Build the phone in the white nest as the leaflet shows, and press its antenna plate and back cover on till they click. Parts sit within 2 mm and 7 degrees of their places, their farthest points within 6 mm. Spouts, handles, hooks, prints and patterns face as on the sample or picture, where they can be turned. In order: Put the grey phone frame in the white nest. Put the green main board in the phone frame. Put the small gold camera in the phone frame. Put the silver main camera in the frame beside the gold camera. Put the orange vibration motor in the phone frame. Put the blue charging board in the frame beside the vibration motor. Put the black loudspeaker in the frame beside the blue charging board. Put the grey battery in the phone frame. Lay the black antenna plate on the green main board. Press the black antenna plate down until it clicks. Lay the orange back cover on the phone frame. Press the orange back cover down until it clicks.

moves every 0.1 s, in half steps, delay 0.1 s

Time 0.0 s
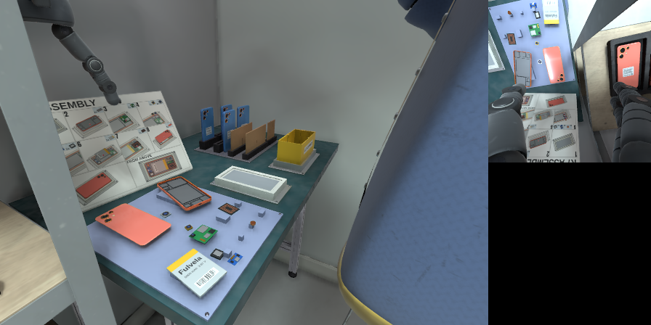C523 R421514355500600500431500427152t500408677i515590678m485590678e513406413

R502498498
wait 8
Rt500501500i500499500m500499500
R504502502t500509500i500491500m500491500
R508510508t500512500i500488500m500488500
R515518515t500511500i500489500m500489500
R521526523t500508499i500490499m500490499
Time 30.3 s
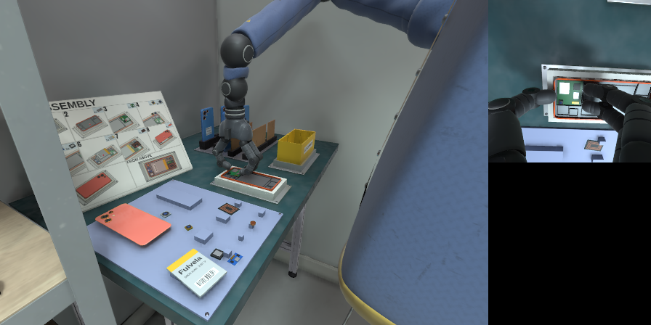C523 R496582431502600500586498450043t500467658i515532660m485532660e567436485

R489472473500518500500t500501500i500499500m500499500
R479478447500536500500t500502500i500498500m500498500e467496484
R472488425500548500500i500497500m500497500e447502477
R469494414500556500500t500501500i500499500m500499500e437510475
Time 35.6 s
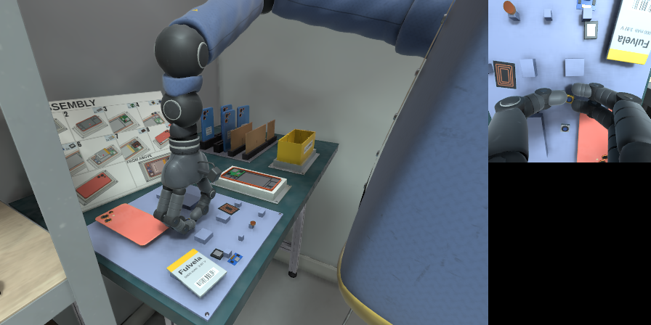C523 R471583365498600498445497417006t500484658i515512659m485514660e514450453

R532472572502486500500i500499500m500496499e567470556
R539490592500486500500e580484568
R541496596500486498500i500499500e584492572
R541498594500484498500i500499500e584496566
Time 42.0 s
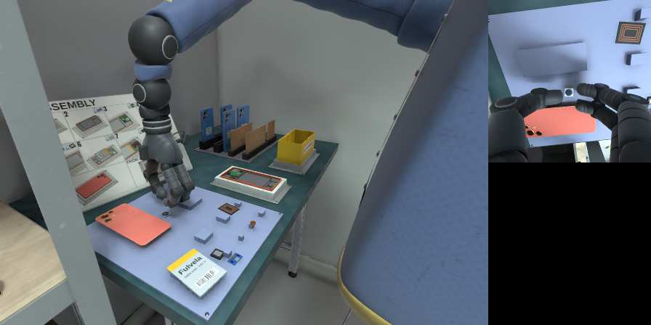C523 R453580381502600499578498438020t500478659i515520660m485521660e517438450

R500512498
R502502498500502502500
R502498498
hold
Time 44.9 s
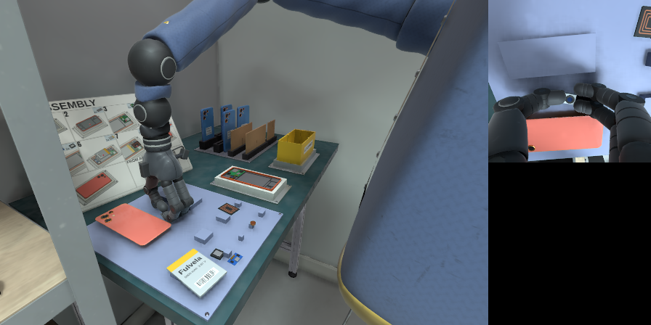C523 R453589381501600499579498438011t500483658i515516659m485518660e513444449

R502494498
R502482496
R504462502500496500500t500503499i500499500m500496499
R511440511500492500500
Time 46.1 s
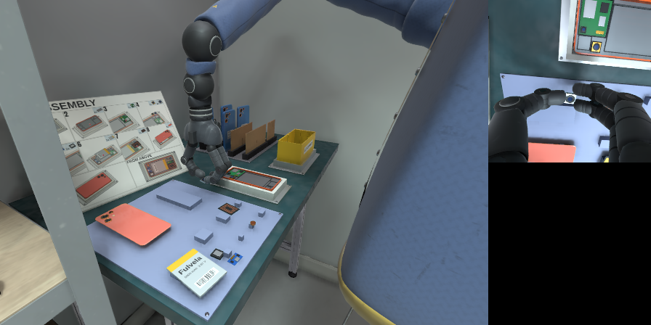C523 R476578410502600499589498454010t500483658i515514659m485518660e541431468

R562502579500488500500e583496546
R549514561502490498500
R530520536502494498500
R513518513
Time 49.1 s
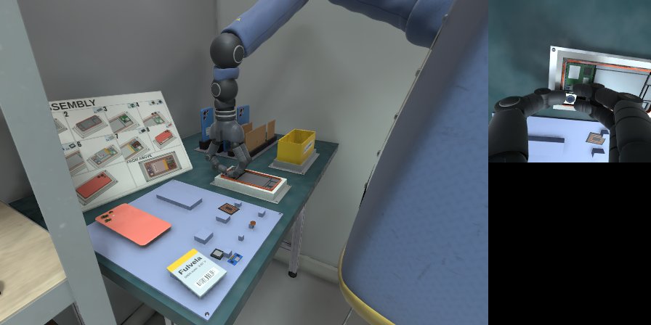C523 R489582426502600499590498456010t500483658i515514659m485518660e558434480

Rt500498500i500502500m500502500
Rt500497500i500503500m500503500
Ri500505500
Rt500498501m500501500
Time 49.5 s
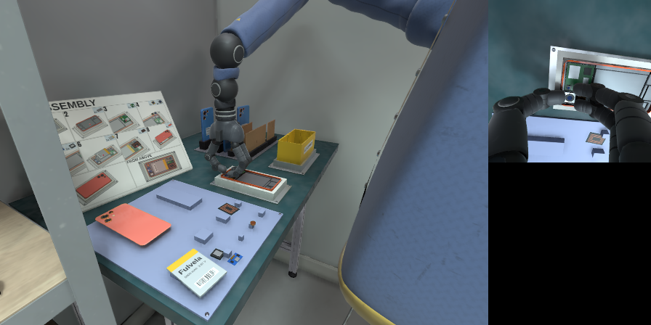C523 R489582426502600499590498456013t500482658i515515659m485519661e559434480

Ri500503501
hold
Rt500499500
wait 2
R502482494
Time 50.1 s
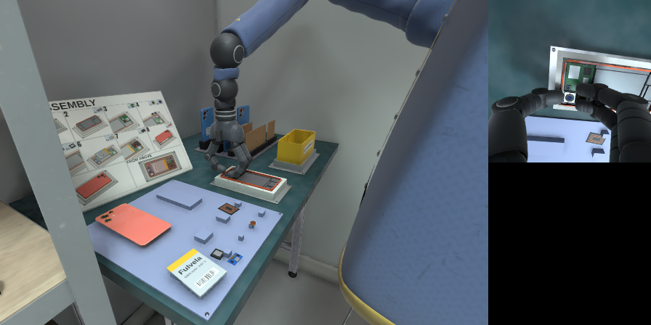C523 R489582426502600499590498456018t500479658i515519660m485520661e559434480

R503470486500502500500
R512470457e493480486
R520484425502502500500e473486479
R525492403502502500500e459494476
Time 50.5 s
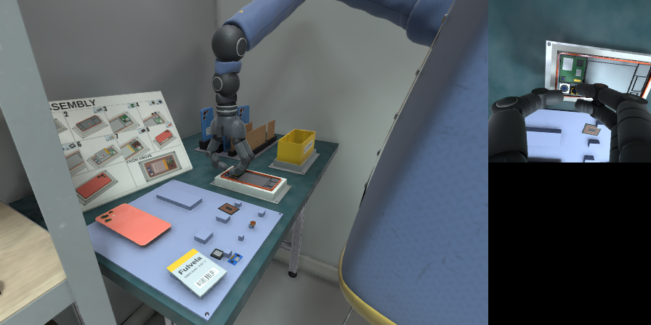C523 R491578420502600499589498455018t500479658i515519660m485520661e559430478

R526496394500504500500e455500474
R528498394e450502471
R528498394498504498500e444504467
R528498394e440504463
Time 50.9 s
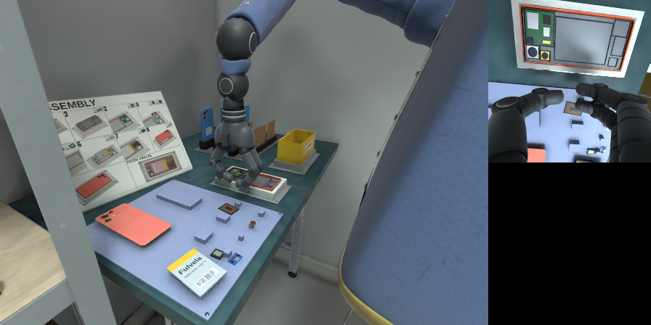C523 R497577399502600500588499453018t500479658i515519660m485520661e548429471

R528500394498504500500e438504457
R528500392
R528500396500502500500
R525506409500502498500
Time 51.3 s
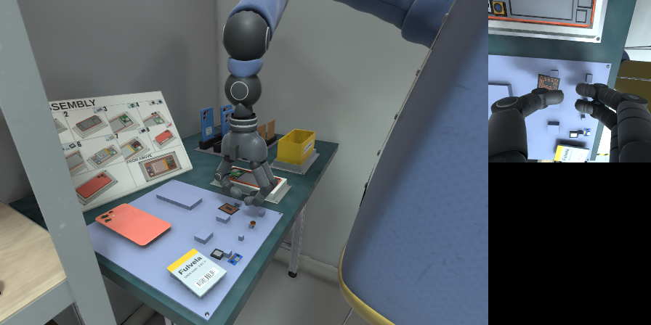C523 R502577377501600499587499451018t500479658i515519660m485520661e534428461

R518514425498502498500e446520457
R512520457e469522482
R505522484e486522499
Re498516508
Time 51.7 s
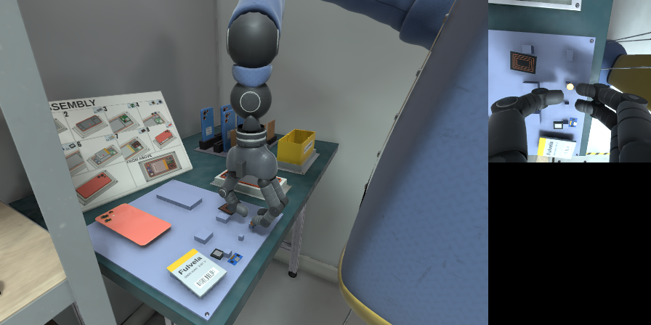C523 R506581364502600499587498450018t500479658i515519660m485520661e522431451

R500504498
hold
hold
hold
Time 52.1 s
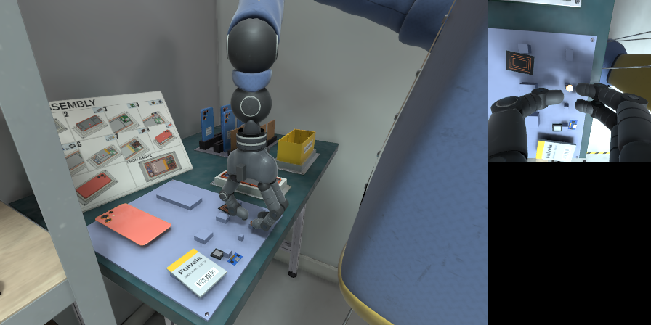C523 R506582364502600499587498450018t500479658i515519660m485520661e521433451

hold
hold
R498506498t500501500i500499500m500498499
R498514496t500503499i500498499m500497498
R498516496502500500500t500501500i500499500m500499499
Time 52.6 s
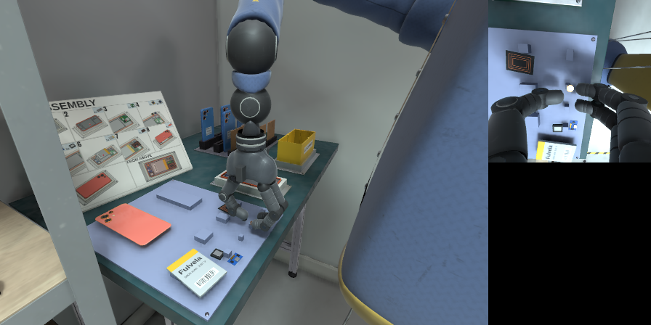C523 R506583364502600499587498450017t500480658i515519660m485519660e520434451

R500512496t500502499i500498499m500498499
Rt500503499m500498500
Ri500498499
Rt500499501i500500501m500500501
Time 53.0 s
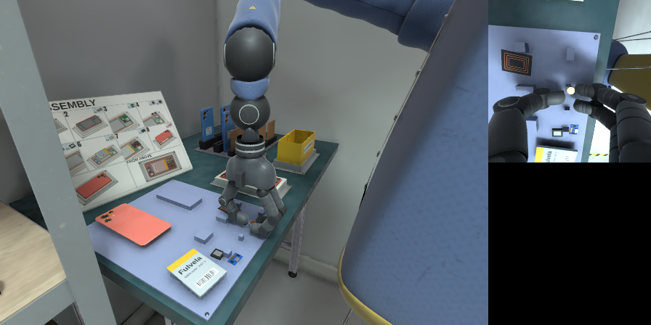C523 R505586364502600499587498450011t500483657i515517659m485517659e518436450

Ri500501501
hold
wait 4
R500500498
hold
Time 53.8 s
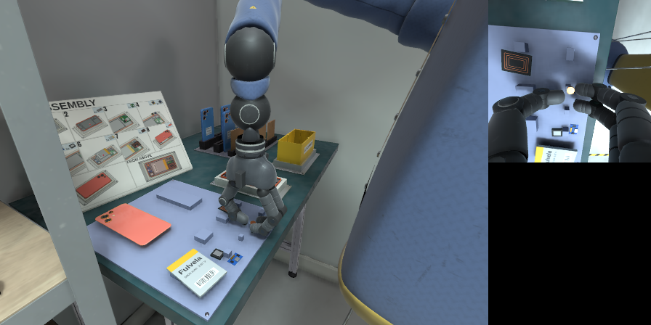C523 R506586364502600499587498450013t500481658i515517660m485517660e518436450

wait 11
R500496498
hold
hold
hold
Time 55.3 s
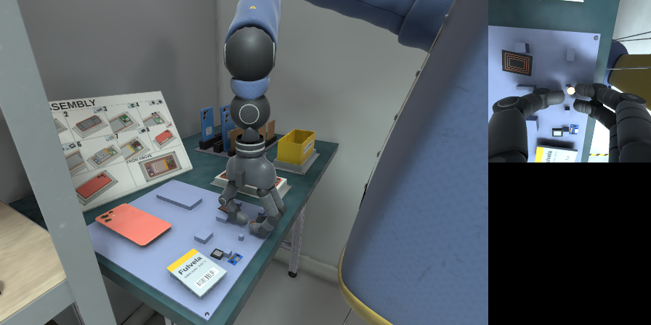C523 R505586364502600499587498450014t500481658i515517660m485517660e519436450

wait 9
R502500498
hold
R500500496
hold
hold
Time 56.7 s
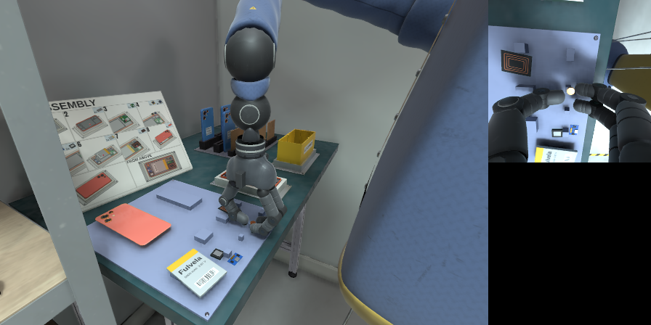C523 R505586364502600499587498450014t500481658i515517660m485517660e518436450

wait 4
Rt500505500i500495500m500495500
hold
Rt500505500m500495500
Rt500499500i500495500m500495500
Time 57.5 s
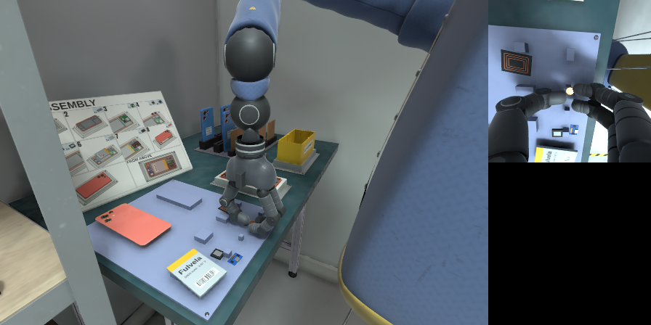C523 R505586364502600499587498450006t500484659i515513660m485513660e518436450

Ri500495500m500495500
Ri500501500m500495500
Rt500502499i500501499m500500499
Rt500505498i500500499m500500499
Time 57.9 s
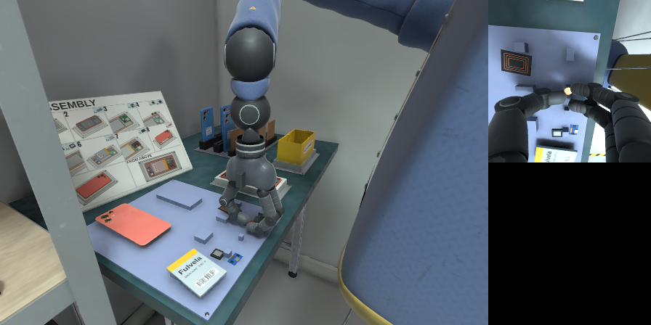C523 R506586364502600499587498450004t500483659i515511660m485508660e518436450

Ri500497499m500500499
hold
hold
R502488498
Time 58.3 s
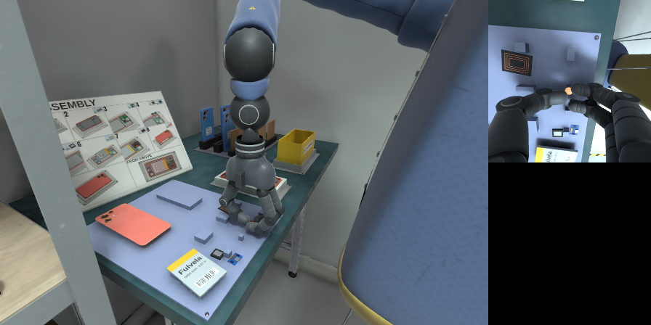C523 R505586364502600499587498450002t500485658i515511660m485508659e518436450

R504476500
R507462512t500503499i500497499
R512456531
R521468561e575472556
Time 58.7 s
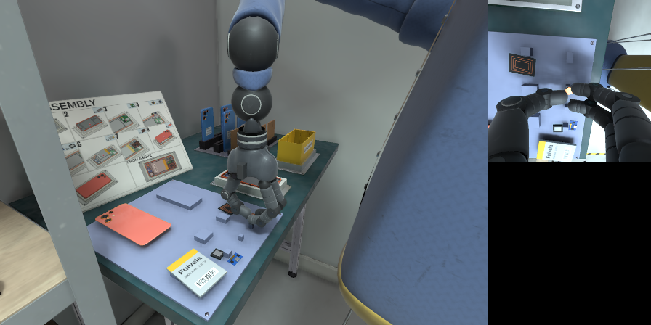C523 R506580366502600500587498450001t500486658i515511660m485508659e521433452

R528488583e588486573
R533498594e596498579
R533498596e602502577
R533498594e604504571
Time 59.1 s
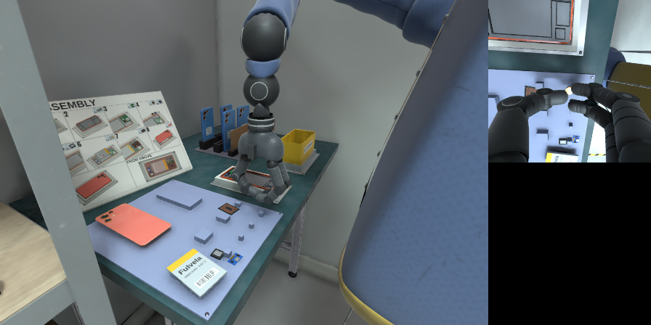C523 R513578384502600499587498450001t500486658i515511660m485508659e539429465

R531498586e600506563
R524506567e575512548
R516516545e546518534
R507518522e517518517
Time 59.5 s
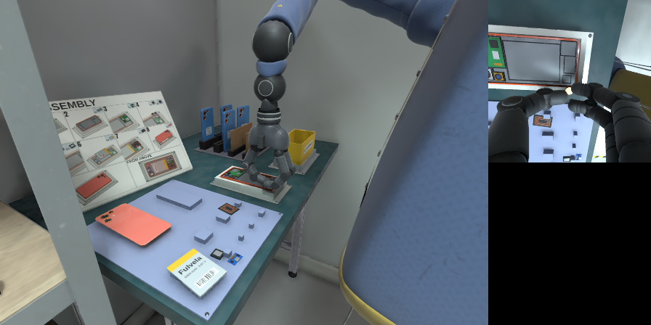C523 R519579401502600499587498450001t500486658i515511660m485508659e559430478

R500514504e500514508
hold
hold
R502498498500498500500
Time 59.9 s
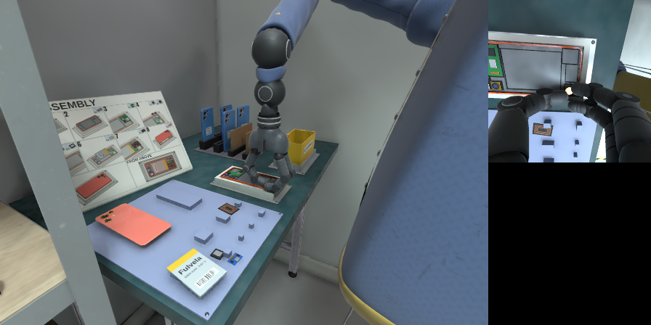C523 R519582403502600499587498450001t500486658i515511661m485508659e560433480

hold
R500498498500500500500
hold
hold
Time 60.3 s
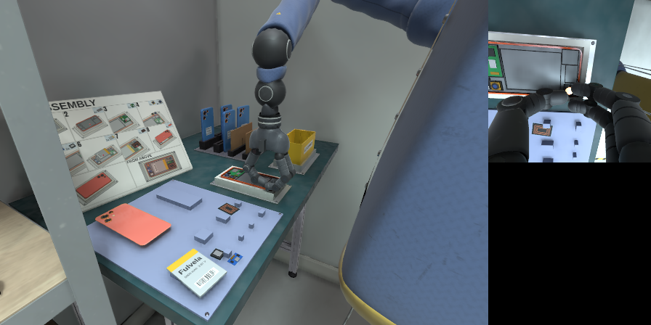C523 R519582403502600499587497451001t500486658i515511661m485508659e560433480

hold
hold
R498500496
hold
Ri500496497
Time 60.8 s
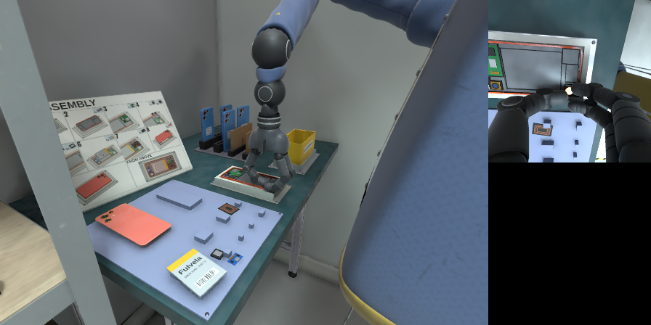C523 R519582403502600499587497451001t500486658i515512661m485508659e560433480

R498498498
hold
hold
hold
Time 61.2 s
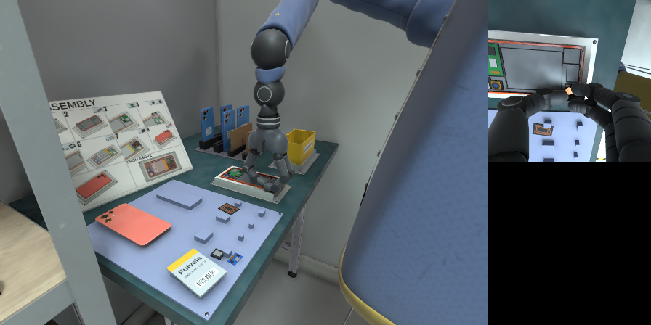C523 R518582403502600499587497451001t500486658i515511660m485508659e559433480

hold
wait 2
R502498496
hold
hold
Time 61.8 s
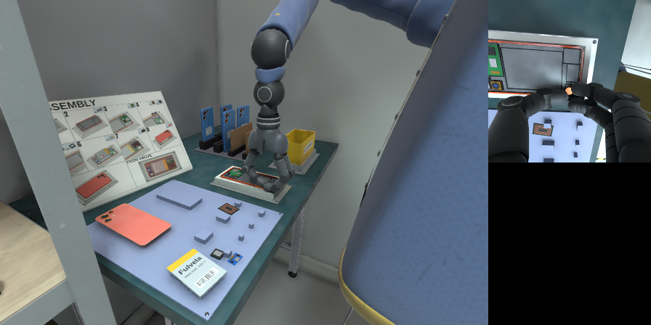C523 R519582403502600499587497451001t500486658i515511660m485508659e559433480

hold
hold
hold
hold
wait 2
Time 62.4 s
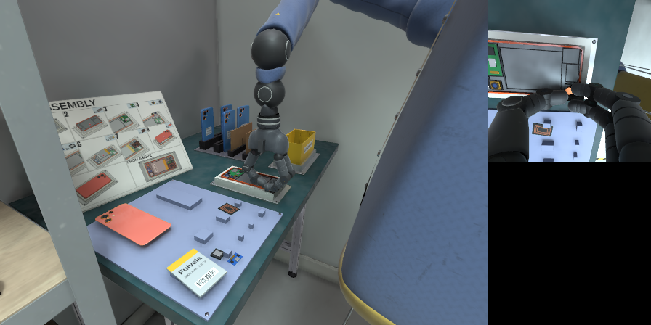C523 R519582403502600499587497451001t500486658i515511660m485508659e559433480

R500496498
hold
R500498498
hold
hold
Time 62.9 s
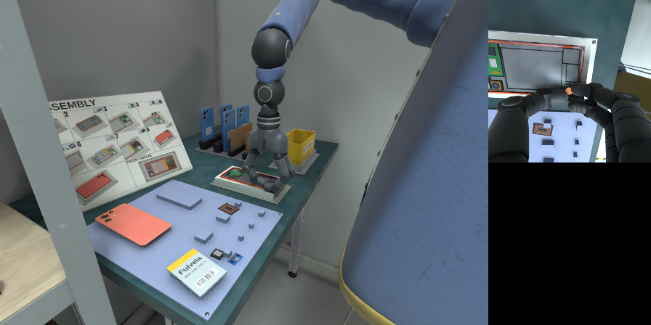C523 R519582403502600499587497451001t500486659i515511660m485508659e560433480

hold
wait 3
Rt500501500i500498500
Rt500499500i500499500
Rt500498500i500502500m500502500
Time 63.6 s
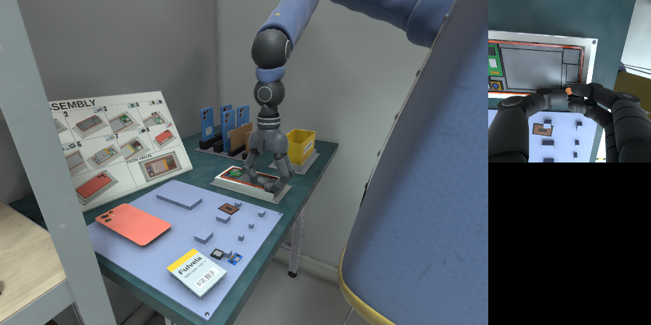C523 R519582403502600499587497451001t500486659i515511660m485508659e560433480

Rt500497500i500503500m500503500
Rt500496500i500505500m500505500
Rt500498500m500506500
Rm500505501
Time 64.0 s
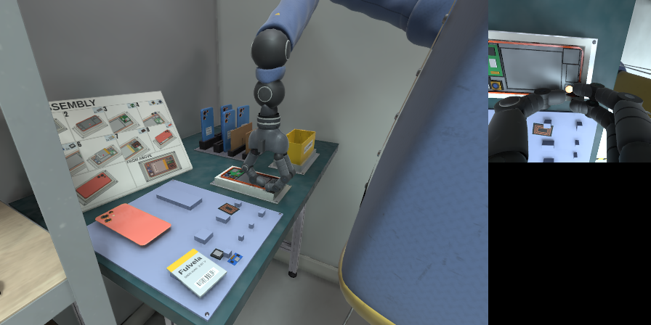C523 R519582403502600499587497451009t500482659i515515660m485512659e560433480

Rm500504501
hold
hold
hold
R500484494t500496500i500504500m500504500
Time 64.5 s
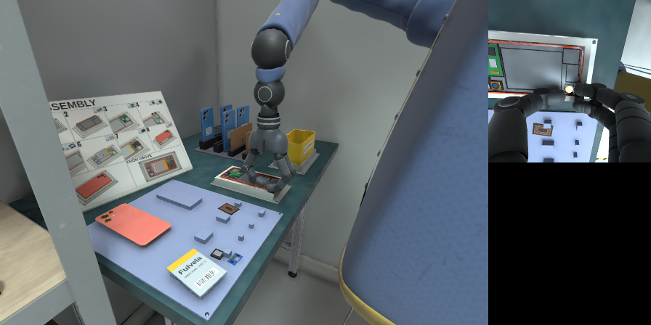C523 R519582403502600499587497451012t500482659i515516660m485516660e560433480

R497472486
R486474459502500500500
R472484429504500500500e423480450
R463492410506500502500m500501500e396484429
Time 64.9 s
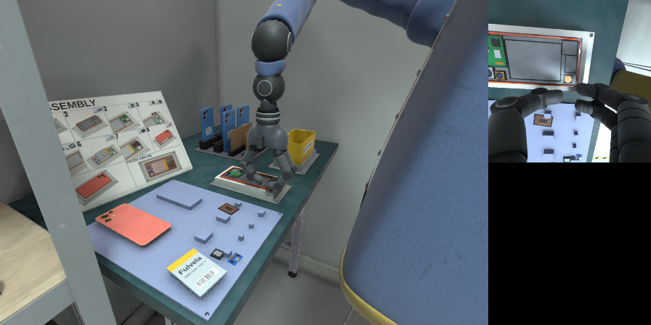C523 R517578398502600500587498451019t500478659i515520660m485520660e557430477

R459496404506500502500e392490422
R461498402506500502500e395496417
R463498402506500502500e399498413
R463498402504500502500e409498409
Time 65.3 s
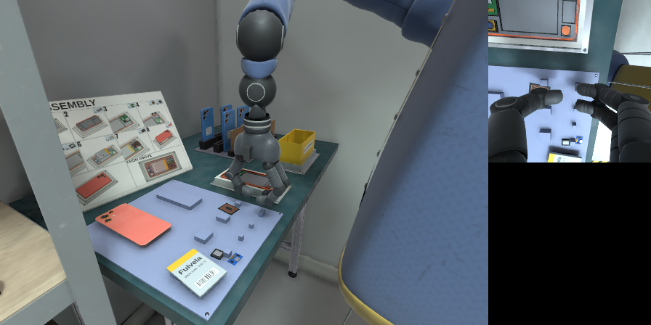C523 R508577378501600505587501450020t500478659i515520660m485520660e534426459

R461498402504500502500
R459500402506500502500
R461500404
R468508418504500502500
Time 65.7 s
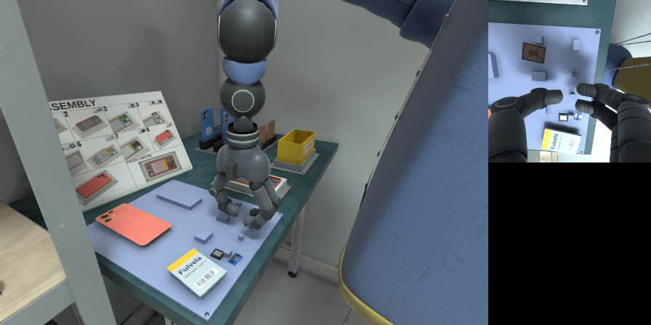C523 R500578358500600509587504450020t500478659i515520660m485521660e514426437

R475516437e452516434
R486522463
R495520486
R502512498
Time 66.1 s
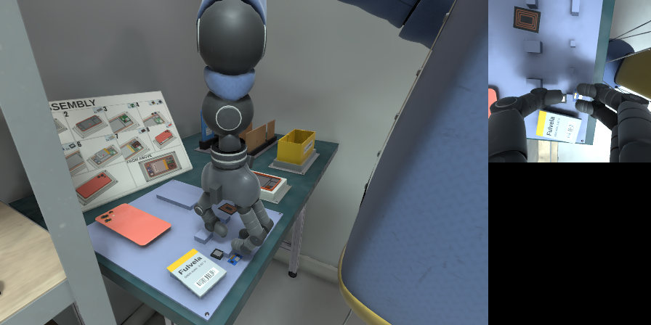C523 R495581347500599511587505450020t500478659i515520660m485521660e503429423

hold
R502498498
hold
hold
hold
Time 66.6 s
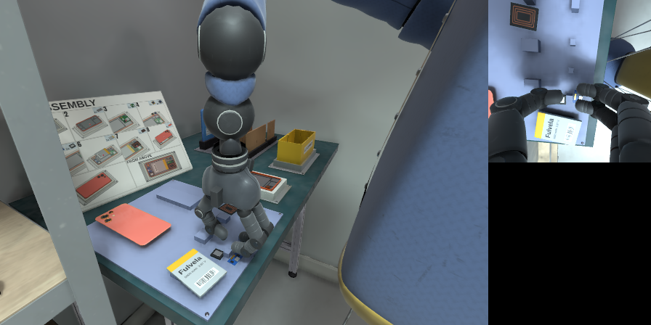C523 R495582347500599510587505450020t500478659i515520660m485521660e502430423

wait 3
R500508498
R498516498
R498520498
R500518498
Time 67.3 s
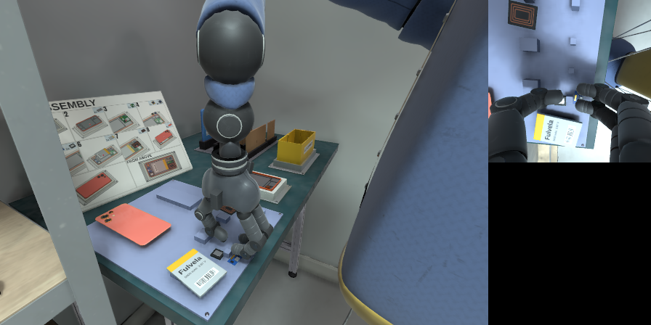C523 R495584348500599510587505450020t500478659i515520660m485521660e502432423

R502514498
R502508498
R500504498
R500502498
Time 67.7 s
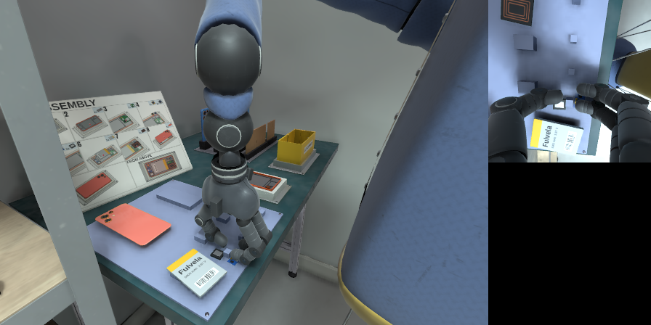C523 R495587348500599510587505451020t500478659i515520660m485520659e500435423

hold
Rm500501502
hold
R502500500
R506500506m500502503
R511502509
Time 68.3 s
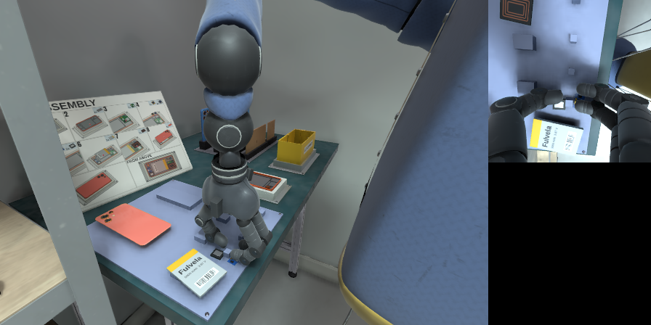C523 R495587348500600510587505451019t500478659i515520660m485519659e500435423

R513502509m500503503
R513502509
R511502511m500504503
R511500511m500505503
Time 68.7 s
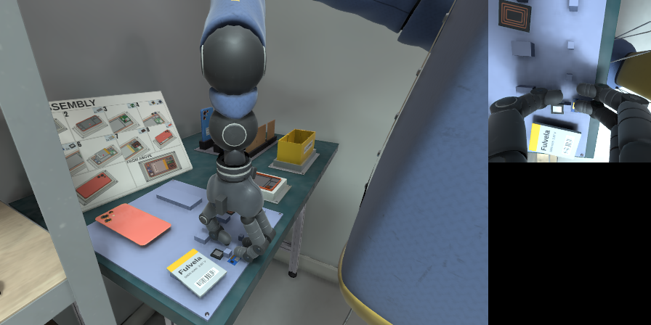C523 R497587349500600510587505450019t500478659i515520660m485519659e501435425

R511500509m500503502
R508500508
R504500504502500500500
Rm500500499e500494492
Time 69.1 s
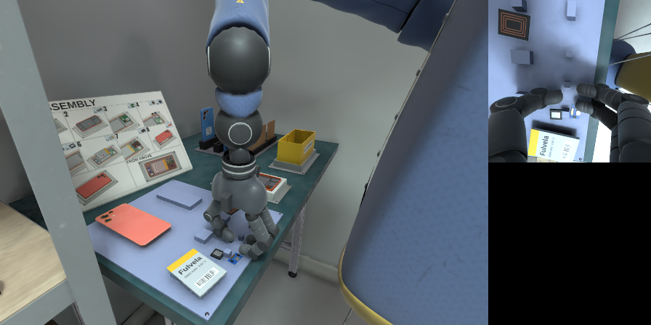C523 R499588352500600510587505450021t500478659i515520660m485522661e502435427

hold
R502498496m500499499
hold
hold
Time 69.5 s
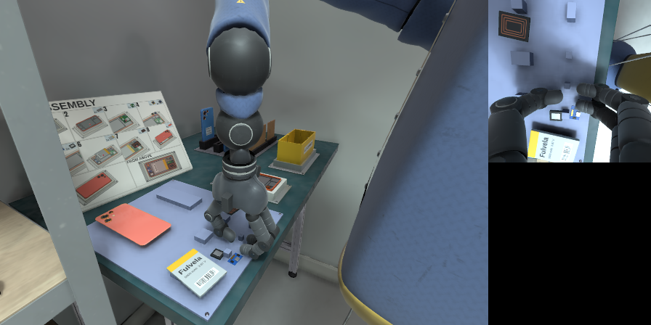C523 R499588352500599511587506450020t500478659i515520660m485521660e502434426

R500494498
R500488498
R500482498
R500480498
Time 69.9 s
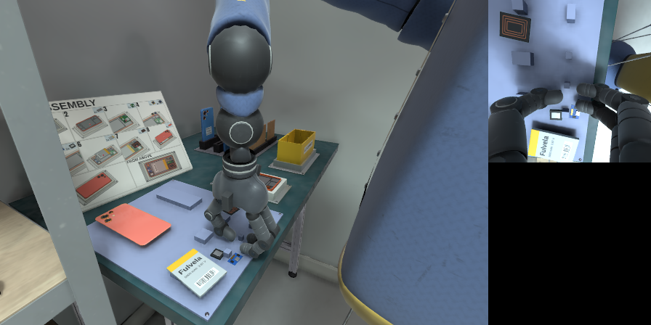C523 R499587352500599510587506450020t500478659i515520660m485521660e503433426

hold
hold
hold
hold
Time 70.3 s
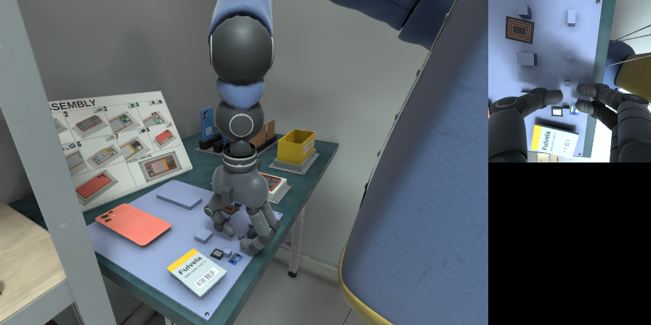C523 R499584352500599510587506450020t500478659i515520660m485521660e504431426

R502486496498502500500
R504476492494506498500
R507480480488510499500
R512490469486512499500
